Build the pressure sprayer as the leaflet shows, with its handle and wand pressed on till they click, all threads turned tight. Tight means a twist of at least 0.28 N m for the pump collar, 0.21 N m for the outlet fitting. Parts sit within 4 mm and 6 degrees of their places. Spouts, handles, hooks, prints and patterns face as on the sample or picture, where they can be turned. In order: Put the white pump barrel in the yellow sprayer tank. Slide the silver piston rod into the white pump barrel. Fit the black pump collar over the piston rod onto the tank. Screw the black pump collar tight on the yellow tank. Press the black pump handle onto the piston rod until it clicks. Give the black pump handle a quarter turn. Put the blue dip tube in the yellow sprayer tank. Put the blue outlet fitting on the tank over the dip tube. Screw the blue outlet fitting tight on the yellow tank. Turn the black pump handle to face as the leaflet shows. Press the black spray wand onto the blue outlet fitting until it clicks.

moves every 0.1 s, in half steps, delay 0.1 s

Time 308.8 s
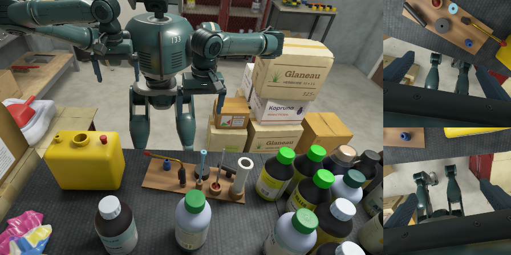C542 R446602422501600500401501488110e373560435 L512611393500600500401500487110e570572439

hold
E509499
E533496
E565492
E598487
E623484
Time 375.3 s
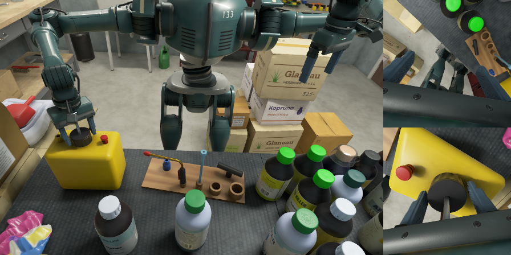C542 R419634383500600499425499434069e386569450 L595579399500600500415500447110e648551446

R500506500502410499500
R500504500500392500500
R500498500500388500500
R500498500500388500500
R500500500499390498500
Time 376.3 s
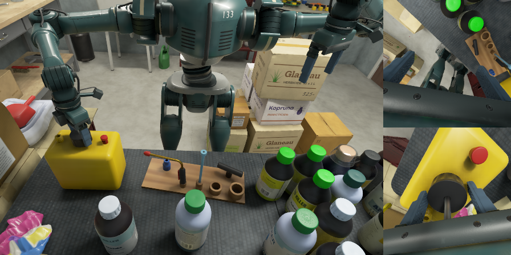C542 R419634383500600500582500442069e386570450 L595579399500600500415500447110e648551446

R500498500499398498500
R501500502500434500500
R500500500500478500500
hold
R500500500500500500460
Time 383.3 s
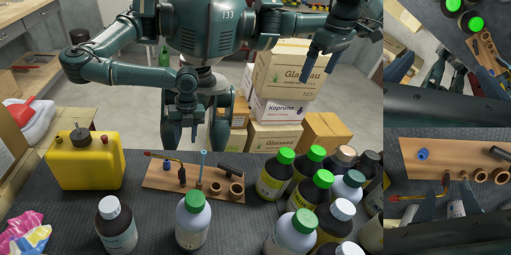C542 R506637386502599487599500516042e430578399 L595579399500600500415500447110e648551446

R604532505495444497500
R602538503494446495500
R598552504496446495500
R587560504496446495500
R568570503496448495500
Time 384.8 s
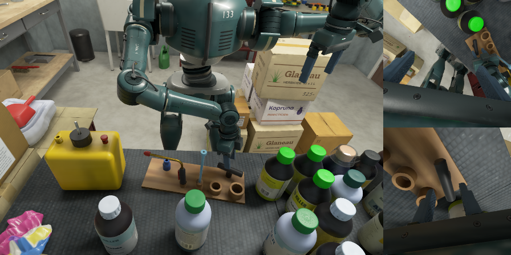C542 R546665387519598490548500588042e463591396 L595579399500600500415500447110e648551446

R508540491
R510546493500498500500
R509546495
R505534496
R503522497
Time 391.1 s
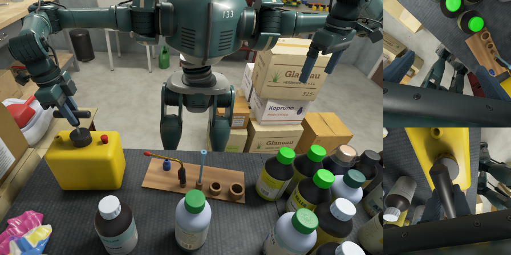C542 R421614383521598500495501600022e385565454 L595579399500600500415500447110e648551446

hold
R500506500
R500512500
R500516500
R498518501
R498524501
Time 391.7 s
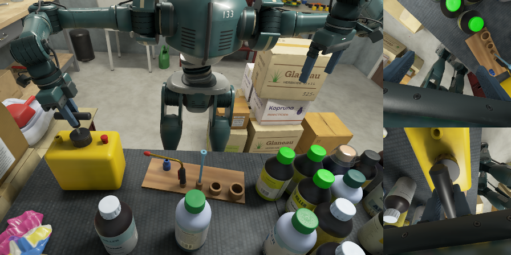C542 R421615383521598500495501600022e385565454 L595579399500600500415499447110e648551446

R498524501
R500522500
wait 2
R500516500
R500510500
R500502500
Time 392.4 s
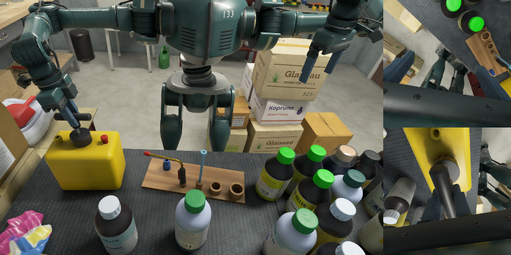C542 R421616383520598500495501600022e385566454 L595579399500600499415499447110e648551446

R500498500
R500496500
hold
hold
hold
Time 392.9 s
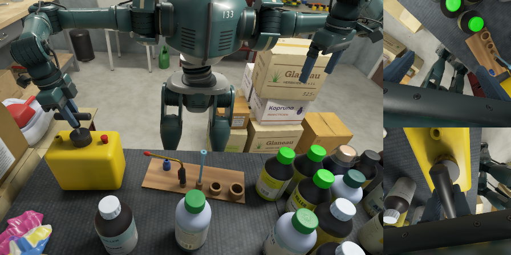C542 R421616383521598500495501600022e385566454 L595579399500600500415500447110e648551446

R500500500
R501502502500500500515
hold
R500502500
hold
hold
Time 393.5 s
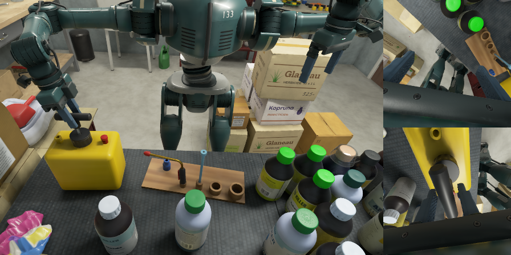C542 R421616383521598500495501600037e385566454 L595579399500600500415500447110e648551446

hold
R500486500
R500470500501500502500
R497454499500500506500
R497446499501500510500
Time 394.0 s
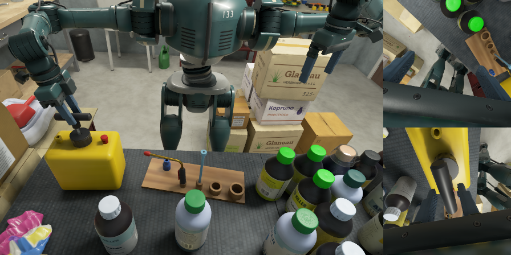C542 R421612383520598501495500600037e385565454 L595579399500600500415500447110e648551446

R496454499500502521500e505486484
R493474498500502527505e508484479
R497486499501500523500
R499492498500500515500
R499498498500500506500
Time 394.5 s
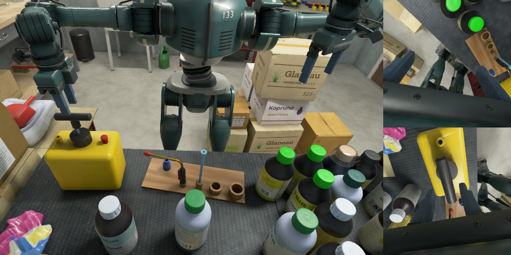C542 R420603383502600501496499600042e386562449 L595579399500600500415500447110e648551446

hold
hold
hold
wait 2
R501510502
R501524502498498501500
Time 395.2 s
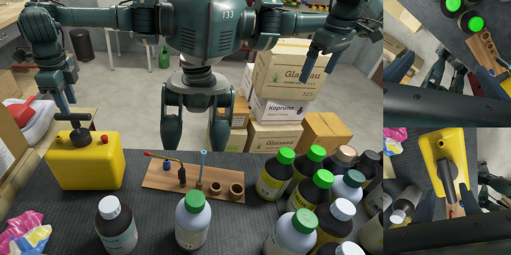C542 R420603382500600501496499600042e386562448 L595579399500600500415500447110e648551446

R501538502
R501548502
R500542500
R500528500
R500514500
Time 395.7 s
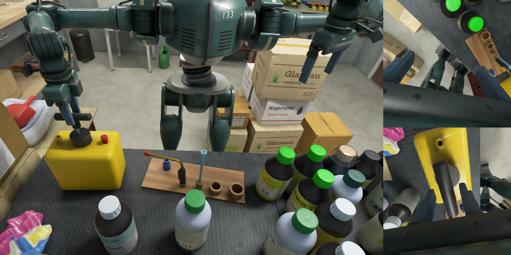C542 R420613383500600500495500600042e386564450 L595579399500600500415500447110e648551446

hold
hold
R500500500500500500468
hold
hold
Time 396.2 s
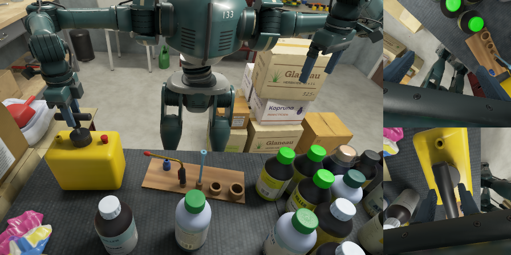C542 R420614383499600500495500600033e386564450 L595579399500600500415500447110e648551446

hold
hold
hold
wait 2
R500500500500544500500
R500500500500588500500
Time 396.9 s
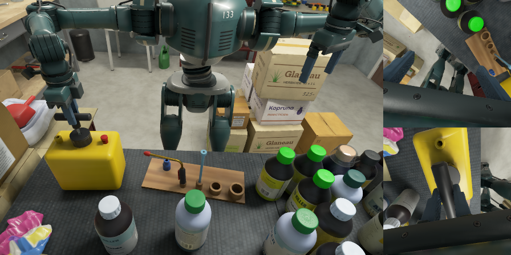C542 R420614383499600500499500600022e386564450 L595579399500600500415500447110e648551446

R500500500500602500500
R500500500500604500500
R500500500500606500500
R500500500500606500500
R500500500498604501500
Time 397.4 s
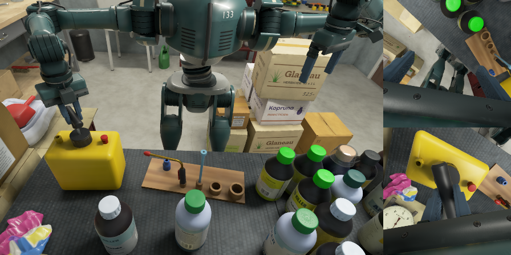C542 R420614383500600500582500557022e386565450 L595579399500600500415500447110e648551446

R500500500498598501500e501494502
R500500500500562500500
hold
hold
hold
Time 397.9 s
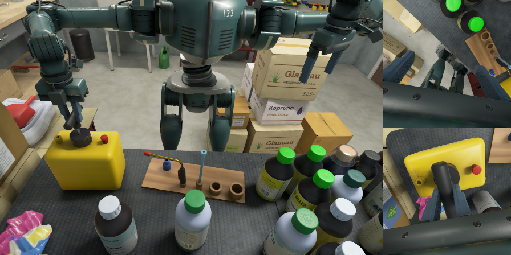C542 R420614383500600500600500503022e386564450 L595579399500600500415500447110e648551446

R500500500500500500514
L500500500
hold
hold
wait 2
R500486500
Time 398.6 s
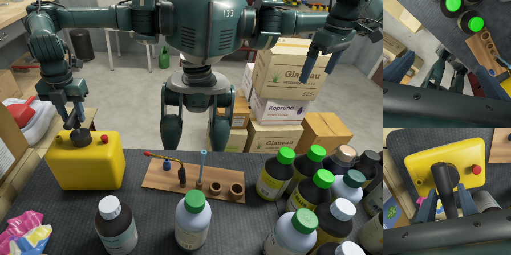C542 R420614383500600500600500503036e386564450 L595579399500600500415500447110e648551446

R500470500
R502452499500498500500
R506440500
R526448496500496500500
R551466494500494500500
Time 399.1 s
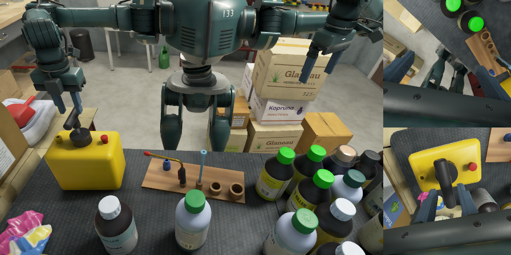C542 R420605383500600500600500504036e386563449 L595579399500600500415500447110e648551446

R577490492500492500500e517486455
R595508489500490500500
R603520488500490500500
R604528490500490500500
R602530491500490500500
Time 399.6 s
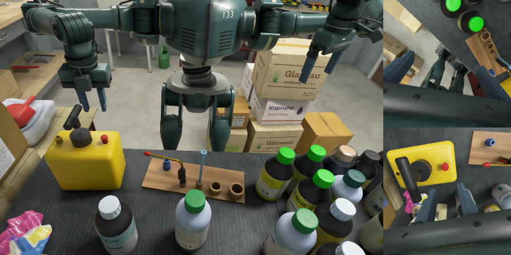C542 R442602380500600500599500512036e391560435 L595579399500600500415500447110e648551446

R601532489500490500500
R601534489499490498500e551500431
R603534488499490498500
R601532489500490500500
R603534488500490500500
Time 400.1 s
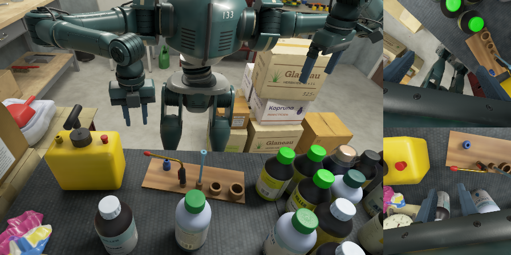C542 R470611377500600500598500522036e405560415 L595579399500600500415500447110e648551446

R603534488499490498500
R601532489499490498500
R601532489499490498500
R599532489500490500500
R593530489500490500500e586510466
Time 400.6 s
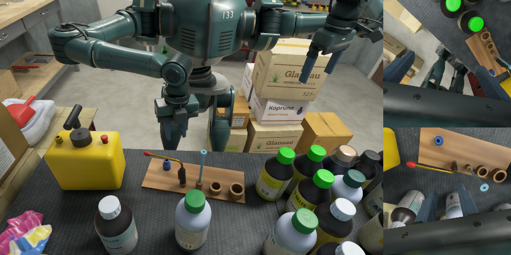C542 R498621374500600500595500531036e427565399 L595579399500600500415500447110e648551446

R583526490499492498500e576508476
R561520493499494498500
R537512497
R516506497
R504502499
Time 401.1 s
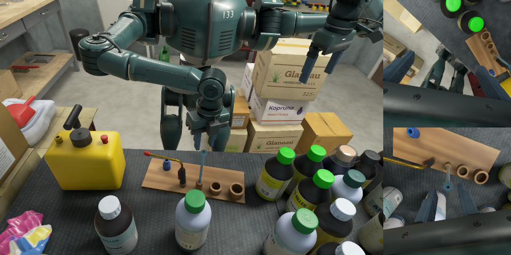C542 R518627372500600501593500537036e446567393 L595579399500600500415500447110e648551446

hold
hold
R497506499500498500500
R497512497
R497524497
R495532497498500501500
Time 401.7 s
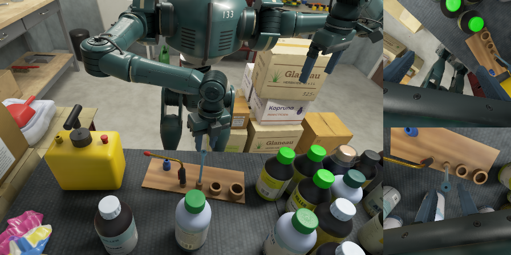C542 R518628372500600500593500538036e446568393 L595579399500600500415500447110e648551446

R497528499
R500516500
R500508500
hold
R500500500
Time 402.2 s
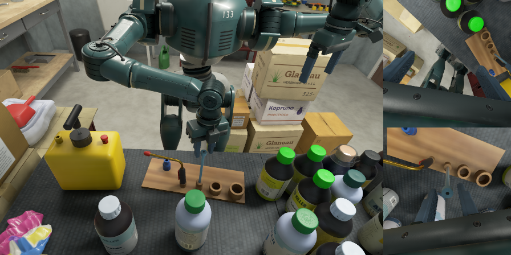C542 R518634371500600499593500538036e446571393 L595579399500600500415500447110e648551446

R500500500500500500464
hold
hold
hold
hold
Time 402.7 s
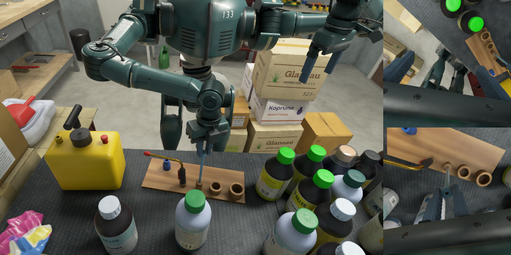C542 R517634371500600499593500538019e446571393 L595579399500600500415500447110e648551446

hold
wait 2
R500486500
R500470500
R500450500
R500432500
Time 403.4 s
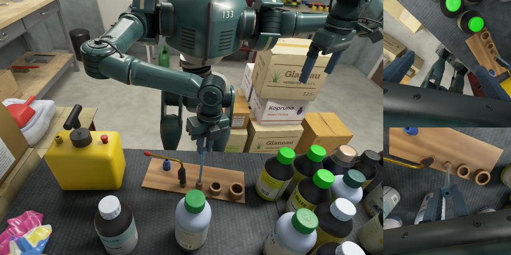C542 R517630372500600499592500538018e446569393 L595579399500600500415500447110e648551446

R500418500500496500500
R497408499500490500500
R487400500500488500500
R473400502500486500500
R447414506503484501500
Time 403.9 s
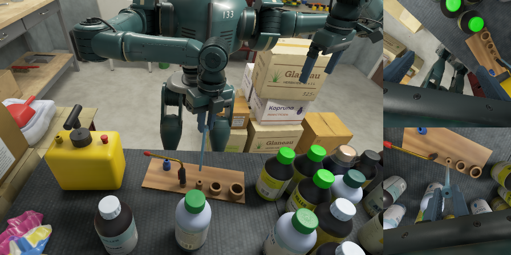C542 R516605372500600499590500544018e444558393 L595579399500600500415500447110e648551446

R423430508503484501500
R408444508500486500500
R402452510500486500500e420482538
R401454511501484502500e421466548
R402454510501484502500e427468553
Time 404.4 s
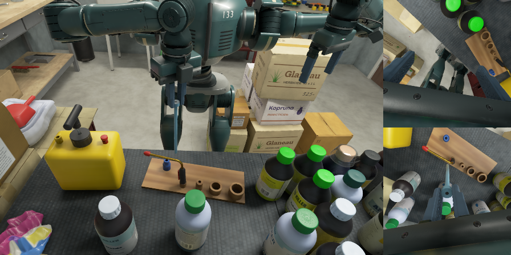C542 R493588374500600499582500557018e427551401 L595579399500600500415500447110e648551446

R401452511501486502500e428472559
R398454509502486499500e435474561
R402454508502486499500e444472562
R402454508501484502500e449480563
R402454510501484502500e455480563
